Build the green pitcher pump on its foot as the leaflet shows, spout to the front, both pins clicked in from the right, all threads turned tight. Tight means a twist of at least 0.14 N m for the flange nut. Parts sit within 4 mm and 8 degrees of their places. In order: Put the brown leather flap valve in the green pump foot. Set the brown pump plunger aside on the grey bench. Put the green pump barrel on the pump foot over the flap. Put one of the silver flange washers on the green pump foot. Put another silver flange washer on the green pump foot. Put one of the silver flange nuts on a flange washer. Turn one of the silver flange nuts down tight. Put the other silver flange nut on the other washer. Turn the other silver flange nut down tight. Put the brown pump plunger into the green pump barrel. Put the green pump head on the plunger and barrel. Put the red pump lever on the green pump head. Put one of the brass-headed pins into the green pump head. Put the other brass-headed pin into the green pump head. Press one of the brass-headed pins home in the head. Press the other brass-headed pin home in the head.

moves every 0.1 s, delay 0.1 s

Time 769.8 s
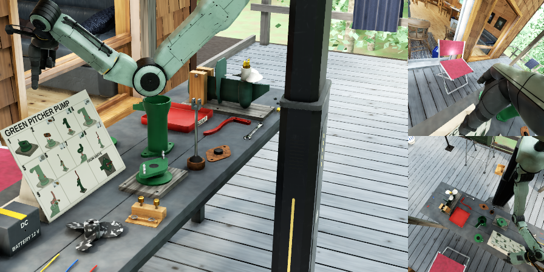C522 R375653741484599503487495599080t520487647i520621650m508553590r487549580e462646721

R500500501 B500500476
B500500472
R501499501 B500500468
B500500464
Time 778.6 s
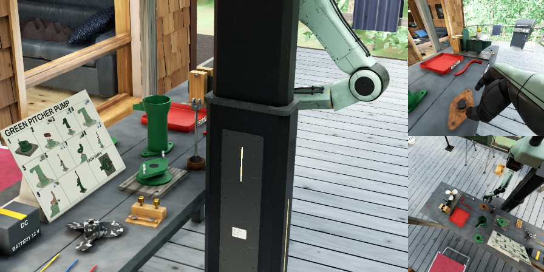C522 R530718791447582521537500593032t519520649i520592650m508553590r487549580e624645711

R488523509
R483528511500501500500
R482528511
R484525509
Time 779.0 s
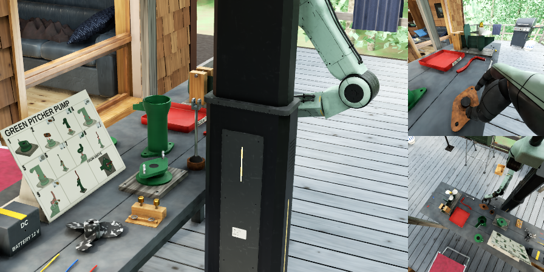C522 R525728795447582522538500593032t519520649i520592650m508553590r487549580e618651713

R487521507
R490516504
R493512503
R496506502
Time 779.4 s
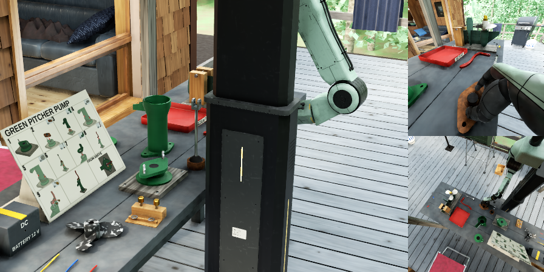C522 R519737798447582522538500593032t519520649i520592650m508553590r487549580e611657718

hold
hold
Rt500502500i500498500
Rt500506500i500495500
hold
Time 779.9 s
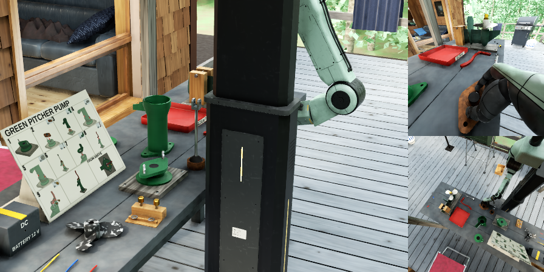C522 R519738798447582522538500592031t520521649i520591650m508553590r487549580e610658719

Ri500495500
Rt500504500i500495500
Ri500495500
R500501500t499503500i500495500
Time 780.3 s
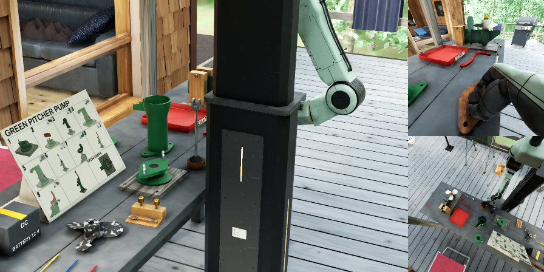C522 R518738798447582522538500592022t520527649i520585650m508553590r487549580e610658719

Rt500504500i500499500
hold
Rt499504500
Rt499504500
Rt499504500
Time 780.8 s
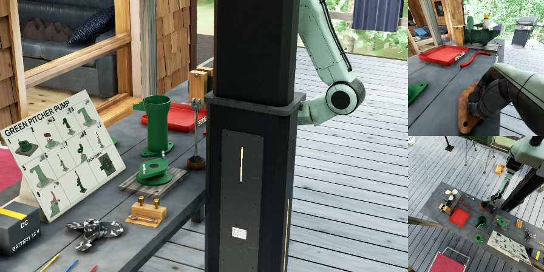C522 R518738798447582522538500593018t520531649i520584650m508553590r487549580e610658719

Rt499505500
Rt499505500
Rt499505500
Rt499503499i500495499
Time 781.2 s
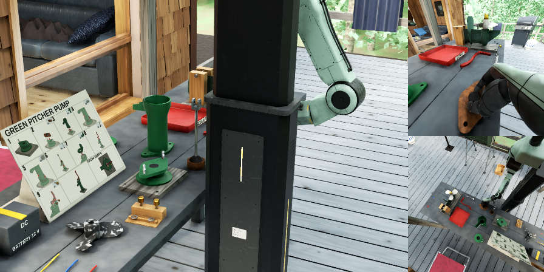C522 R518738798447582522538500593014t521535649i520584650m508553590r487549580e610658719

Rt499510497i501488498m500500497r500500497
Rt500517494i502481495m500499496r500500496
Rt501518494i503480495
Rt501519494i503480495m500500496r500500496
R500500500i503481495m500500496
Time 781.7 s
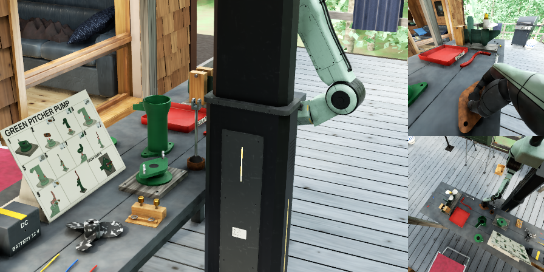C522 R518738798447582522538500592011t521536648i520581650m508552586r487549576e610658719

Rt500513497i502487497m500500496r500500497
Rt499508498i501492498m500500496r500501497
Rm500500496r500501497
Rm500500496r500501497
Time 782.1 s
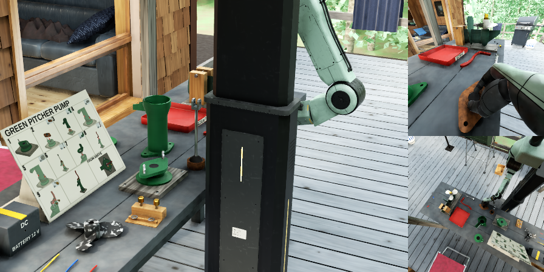C522 R518738798447582522538500592012t521536649i520582650m508552580r487549572e610658719

Rr500501497
Rm500501498
hold
Rm500502498r499501499
hold
R500500500
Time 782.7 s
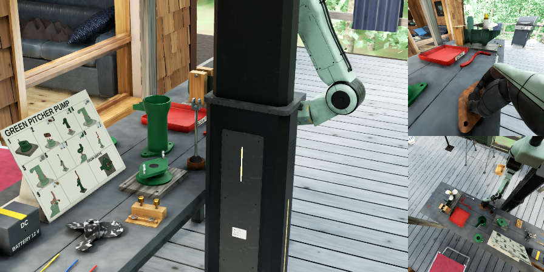C522 R518738798447582522538500592013t521536649i520582650m508554576r486551568e610658719

R500496500e501496502
R500489500e501489502
R500481500e501482501
R500475500e501479500
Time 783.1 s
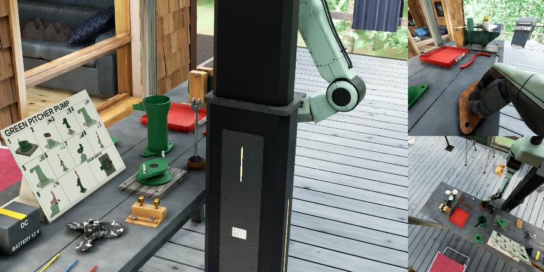C522 R519734798447582522538500592013t519536648i520582650m508554575r486551568e610656719

R500474500t502510498i502489498e501479500
R500478500t502511497i502488497e500480500
R500480500t502514497i502486497e500480500
R500480500t502515496e500480501
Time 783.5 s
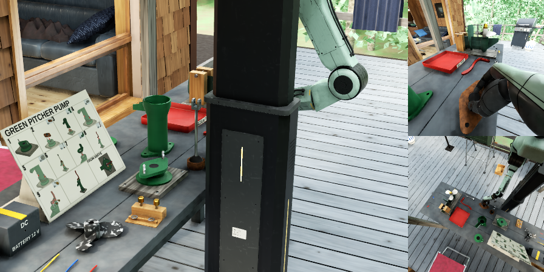C522 R519724798447582522538500592013t519536649i520581650m508554575r486551568e611647719

R500480500t503517495i502484496e500480501
R500480500t503517495e500480500
R500484501t503519494i503481495e499481501
R500490500e498486501
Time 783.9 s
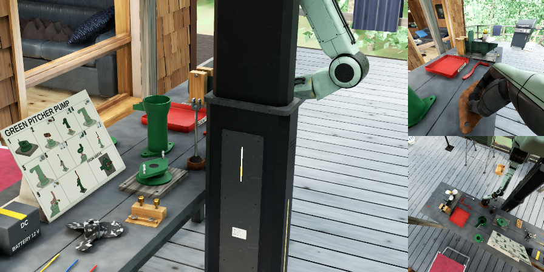C522 R518715798447582522538500592012t520536649i520581650m508554575r486551568e611638719

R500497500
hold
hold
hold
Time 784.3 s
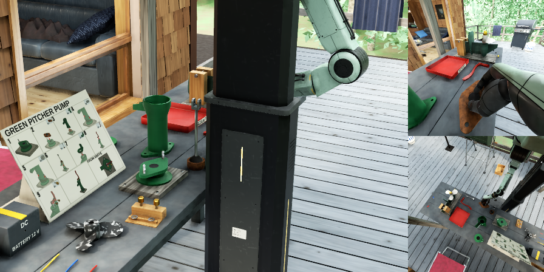C522 R518714798447582522538500592012t520537649i520581650m508554575r486551568e610634719

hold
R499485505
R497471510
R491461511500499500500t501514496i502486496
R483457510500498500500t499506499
